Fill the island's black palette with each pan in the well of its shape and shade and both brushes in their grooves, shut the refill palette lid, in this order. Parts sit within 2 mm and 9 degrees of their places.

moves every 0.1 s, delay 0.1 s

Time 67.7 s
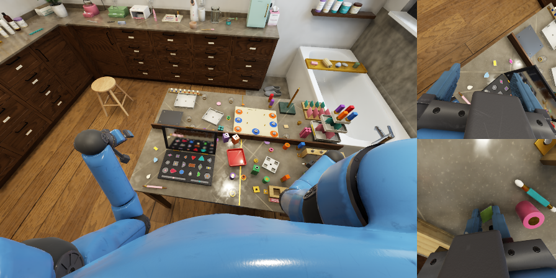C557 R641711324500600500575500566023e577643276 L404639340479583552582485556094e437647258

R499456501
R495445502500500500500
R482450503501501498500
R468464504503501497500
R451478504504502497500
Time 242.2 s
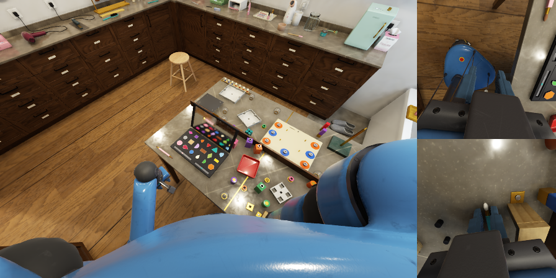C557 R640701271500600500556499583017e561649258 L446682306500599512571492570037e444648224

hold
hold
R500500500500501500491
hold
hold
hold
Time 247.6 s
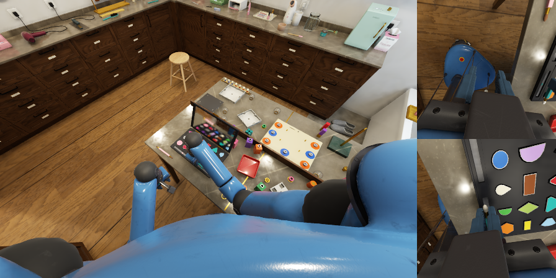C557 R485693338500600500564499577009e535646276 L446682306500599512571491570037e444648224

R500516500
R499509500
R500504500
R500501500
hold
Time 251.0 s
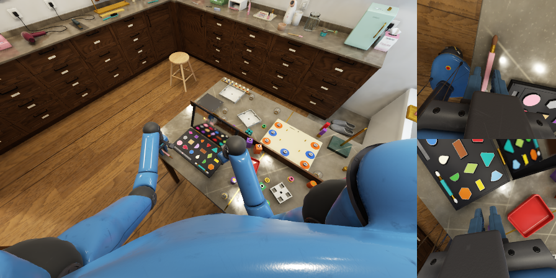C557 R521673333492597521585495553014e552649253 L434701359500600500560500580022e441640279

hold
hold
hold
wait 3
L500486500
L500471500
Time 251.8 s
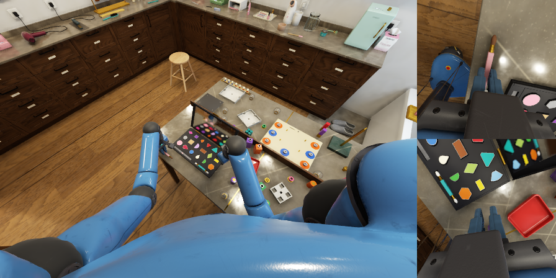C557 R521674333492597521585495553014e552649253 L434701359500600500560500580009e441640279

L501454500501501500500
L504444499502501500500
L515456499504501500500
L529476499505501500500
L546491498502502500500
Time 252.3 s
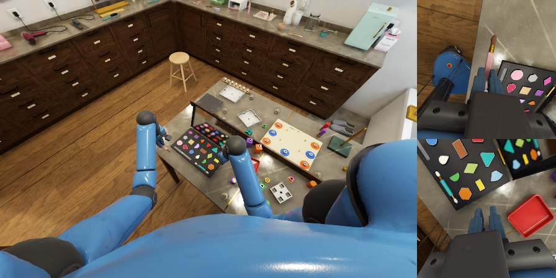C557 R521674333492597521585495553014e552650253 L437679359500600504561497579009e442640279

L556502497499503500500
L546516497496502500500
L529526499494501500500
L516528500496501499500
L508523500499501499500
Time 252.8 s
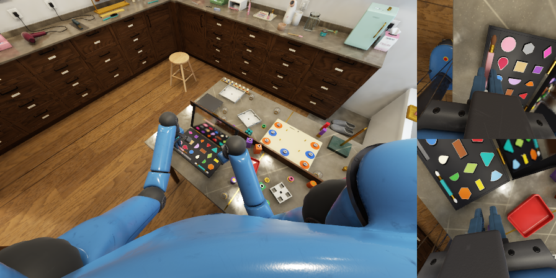C557 R520674333492597521585495553014e552649253 L459683357499600501564500577009e449640279

L503513499
L501504499
hold
hold
hold
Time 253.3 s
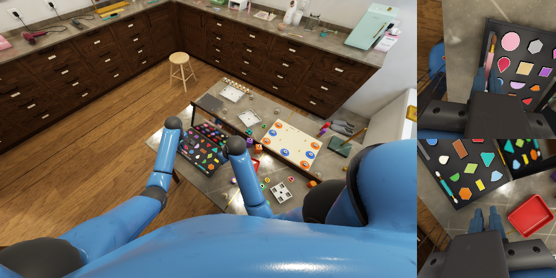C557 R521674333492597521585495553014e552650253 L462689357500600500564500577009e450640279

hold
L499505500
L499511500
L499517499
L500519499
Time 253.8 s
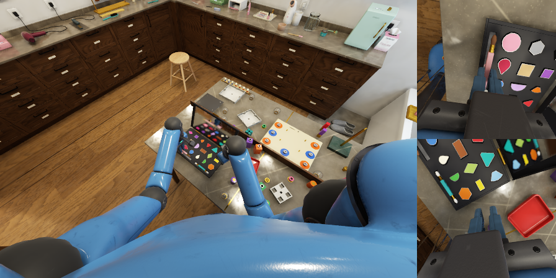C557 R521674333492597521585495553014e552649253 L462692357500600500564500577009e450640278

L500515500
L500509500
L500504500
hold
hold
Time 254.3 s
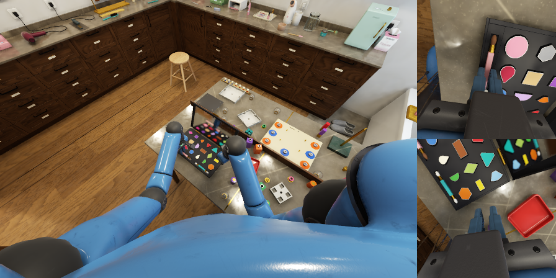C557 R521674333492597521585495553014e552649253 L462699357500600500564500577009e450640278

hold
L500500500
L500500500500500500505
hold
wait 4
R508500496500502500500 L502489501
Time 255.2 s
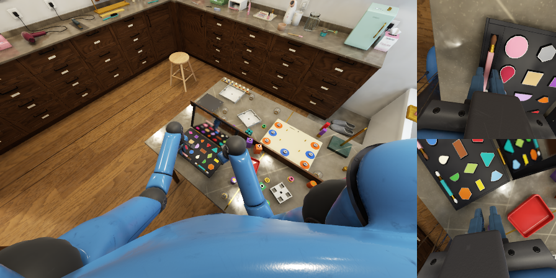C557 R521674333492597521585495553014e552649253 L462699357500600500564500577014e450640278

R518500491499504500500 L505477503501500500500
R531500485499509500500 L515466510502500498500
R539500481499514500500 L526457518504500497486
R533499483499512499500 L532453522506500496500
R522499489499507499500 L533455523506500495500
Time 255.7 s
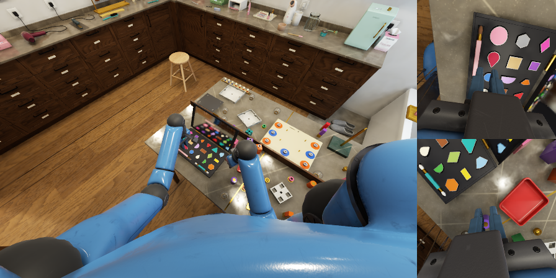C557 R533674327495598521591496541014e554649244 L468685362503600504564495576014e453638282

R511500495 L534457524506500494500
L535459526507500493500
R500500500 L537462527508500493500
L539464528508500493500
L543467529508500494500
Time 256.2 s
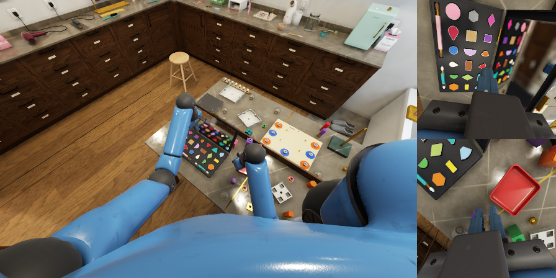C557 R539674324497598520593496535014e554648240 L488661375514598517563478575000e460630292

L544472530507500494500
L543481531506500495500
L540492530505500496500
L529509523
L518523516
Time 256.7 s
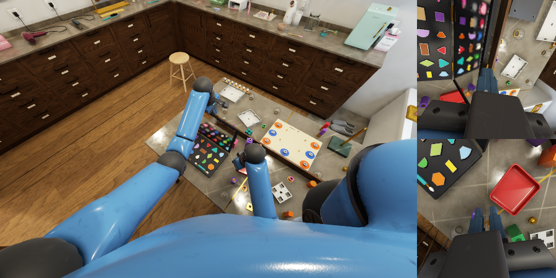C557 R539674324497598520593496535014e554648240 L511649392523593528560464571000e470616304

L509526511
L505522507
L502513503
L500505500
hold
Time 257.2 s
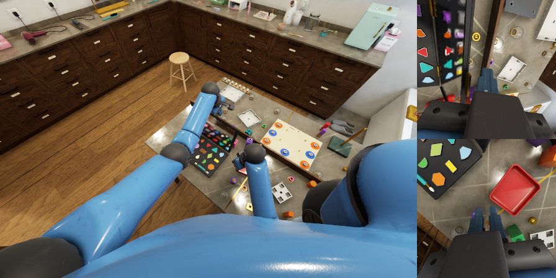C557 R539674324497598520593496535014e554648240 L517659397524593528560463571000e473611307

hold
L494497494
L488494487
L482492479
L478491472
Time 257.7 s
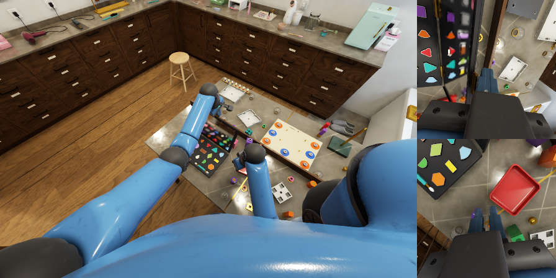C558 R539674324497598520593496535014e554648240 L515658394524593529560463571000e471615304

L475494469
L474498468500500500500
L474502468
L474505469
L474509470
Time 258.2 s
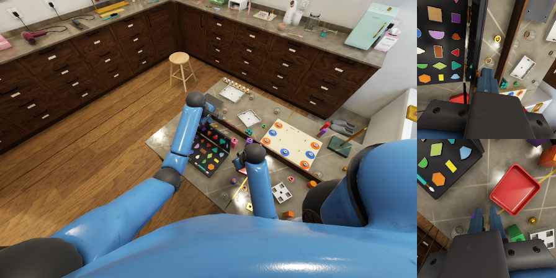C557 R539674324497598520593496535014e554648240 L501656378524593529560462571000e463630291

L476513470
L477517472496500503500
L478521474492500506500
L481524477490500508500
L483528478489500509500
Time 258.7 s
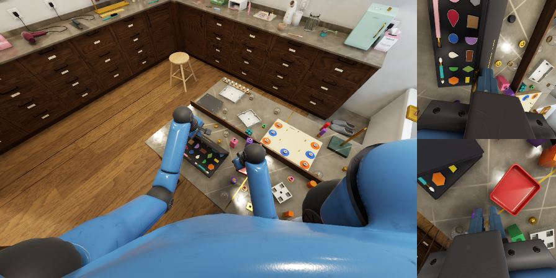C557 R539673324497598520593496535014e554648241 L488664363520595524561469573000e456639278

L484530481489500509500
L486532483490500508500
L488535485492500506500
L490536487495500505500
L492535491496500504500
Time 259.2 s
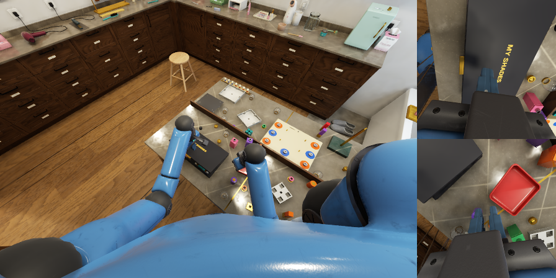C557 R539674324497598520593496535014e554648240 L479681352505600506564492576000e455641274

L495532494496500503500
L497524497498500502500
L499516499499500501500
L500509500
L500509500
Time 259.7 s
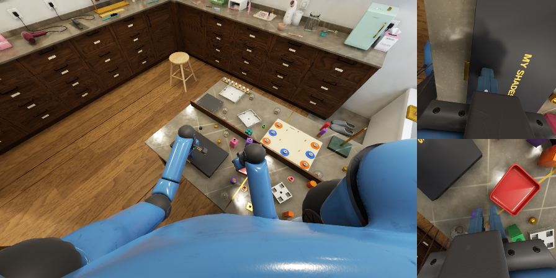C557 R539674324497598520593496535014e554648240 L477696350500600500564500577000e455642273

L500509500
hold
hold
L500512500
L500514500
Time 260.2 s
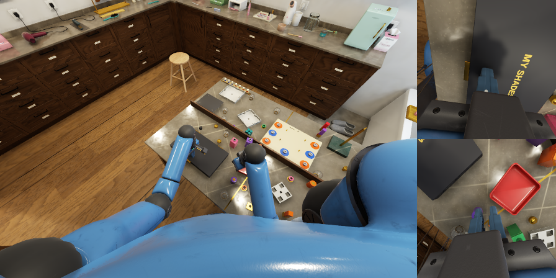C557 R539674325497598520593495535014e554648241 L477696350500600500564500577000e455642274

hold
L500510500
hold
hold
L501497500
L500483500500500500500
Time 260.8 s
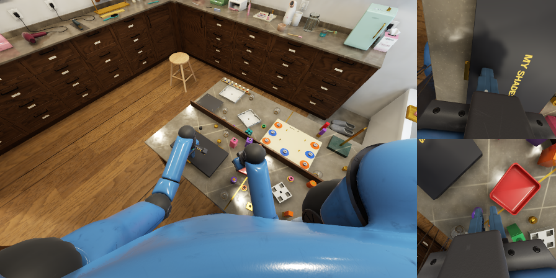C557 R539673325497598520593495535014e554648241 L477697350500600500564500577000e455642274

L496466499502500500500
L489459493505500499540
L474462485509500499540
L462470479511500498540
L466479481509500499540
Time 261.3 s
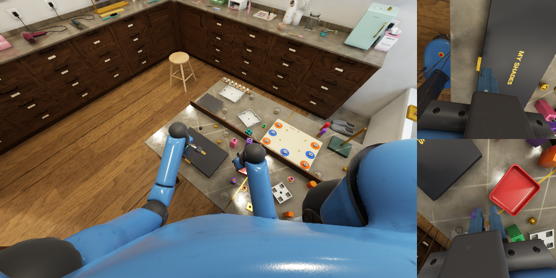C557 R539673324497598520593496535014e553648240 L469679345502599510564491576002e452644267

L477487488505500500540
L489494495502500500536
hold
hold
L500499499
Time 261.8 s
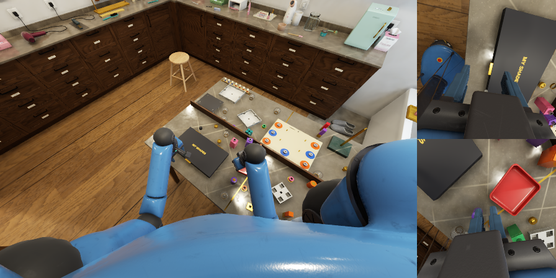C558 R539674324497598520593496535014e554648240 L460675341503599517564485575060e448647258

hold
R499500499501500500540
R500500500500500500540
R500500500500500500540
R500500500500500500540
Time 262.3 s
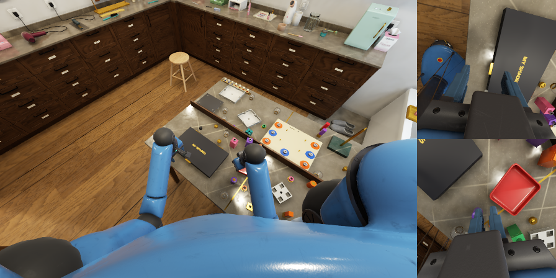C557 R539673324497598520593495535014e554648240 L460674341503599517564485575060e448647258

R500500500500500500540
R500500500500500500526 L500500500
hold
hold
hold
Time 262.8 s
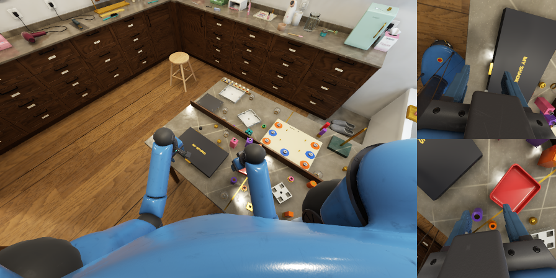C557 R539674324497598520593495535060e554648240 L460675341503599517564485575060e448647258

hold
hold
hold
hold
hold
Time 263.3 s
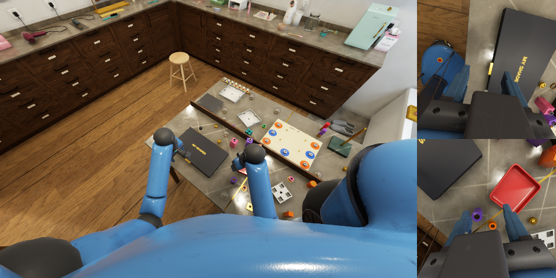C557 R539674324497598520593495535060e554648240 L460674341503599517564485575060e448647258

hold
hold
hold
hold
hold
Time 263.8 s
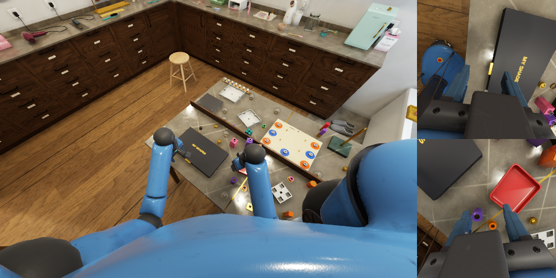C557 R539674324497598520593495535060e554648240 L460674341503599517564485575060e448647258

done
